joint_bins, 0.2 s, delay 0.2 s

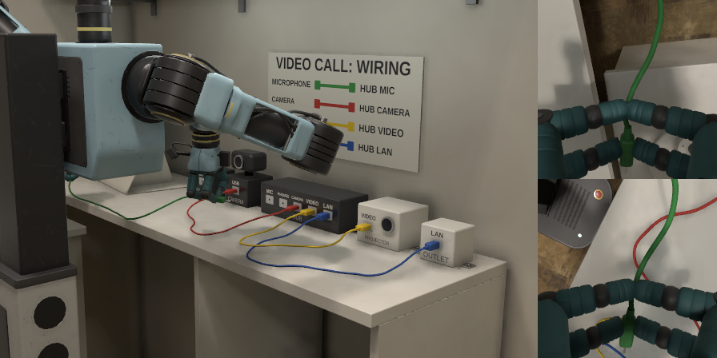R joints 65 19 -82 121 66 -99 67, 311 17 936, 6 5 -100, 86 51 8, 0, tips 19 0 107, 19 11 106, -19 11 108, -19 -10 108. L joints 28 132 -71 130 103 -43 -7, 213 493 921, 0 1 -100, -99 11 0, 0, tips 19 5 108, 19 -6 108, -19 -11 107, -19 11 107. Torso joints 722. Base. Camera -564 -1172 1297, 65 73 -20, 75 -66 0

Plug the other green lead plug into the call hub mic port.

135 130 132 134 123 133 111 0 128 128 128 128 128 128 128 128 128 128 128 128 132 126 149 132 129 115 116 0 128 128 128 128 128 128 128 128 128 128 128 128 128 128 128 128
